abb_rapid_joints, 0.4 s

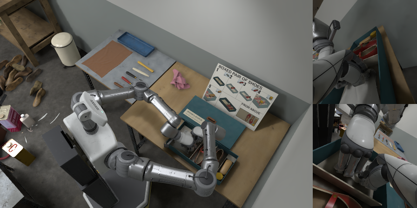R joints 66 72 -71 103 124 -64 -67, 559 -279 28, -5 -1 -100, -20 98 0, 0, tips 17 41 135, 26 52 135, 5 54 135, -11 51 131. L joints 75 5 -68 88 -141 64 -137, 484 -293 29, 13 -9 -99, -57 81 -15, 0, tips 18 -48 131, 24 -64 136, 6 -63 135, -11 -59 132. Torso joints 631. Base. Camera -7 -678 1493, 31 45 -84, 78 -63 -4
T_ROB_R: MoveAbsJ [66.0,71.7,-71.1,103.1,124.1,-64.1,-66.9], vmax, fine, tool0;
T_ROB_R: g_MoveTo 0.0;
T_ROB_R: Set_thumb [16.9,40.5,134.6];
T_ROB_R: Set_index [26.4,52.3,135.2];
T_ROB_R: Set_middle [4.7,54.0,135.0];
T_ROB_R: Set_ring [-11.1,51.4,131.4];
T_ROB_L: MoveAbsJ [74.8,5.0,-67.6,88.2,-140.8,63.8,-136.6], vmax, fine, tool0;
T_ROB_L: g_MoveTo 0.0;
T_ROB_L: Set_thumb [18.4,-48.0,131.2];
T_ROB_L: Set_index [24.1,-63.9,135.8];
T_ROB_L: Set_middle [6.0,-62.6,135.5];
T_ROB_L: Set_ring [-11.5,-58.7,131.7];
Set_torso [630.7];
Set_base [0.0,0.0,0.0];

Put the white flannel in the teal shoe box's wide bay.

T_ROB_R: MoveAbsJ [66.1,71.7,-71.0,102.9,124.2,-64.3,-67.0], vmax, fine, tool0;
T_ROB_R: g_MoveTo 12.0;
T_ROB_R: Set_thumb [14.9,31.2,133.5];
T_ROB_R: Set_index [25.9,70.2,135.3];
T_ROB_R: Set_middle [6.8,72.3,135.5];
T_ROB_R: Set_ring [-11.2,73.2,132.0];
T_ROB_L: MoveAbsJ [74.9,5.1,-67.5,88.3,-140.7,63.9,-136.6], vmax, fine, tool0;
T_ROB_L: g_MoveTo 12.2;
T_ROB_L: Set_thumb [15.4,-33.4,133.2];
T_ROB_L: Set_index [24.3,-70.0,134.8];
T_ROB_L: Set_middle [6.0,-71.2,135.0];
T_ROB_L: Set_ring [-11.5,-69.5,131.2];
